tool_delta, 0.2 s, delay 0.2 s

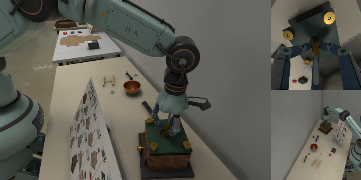R 107 371 315, -1 100 -1, -76 -1 -65, 26, tips 0 -23 146, 18 10 147, -18 10 147. Base. Camera 1303, 0 57 82, 100 1 0

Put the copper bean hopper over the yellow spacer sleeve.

R500500484500500500542t500477500i522512500m477513500 B500500500
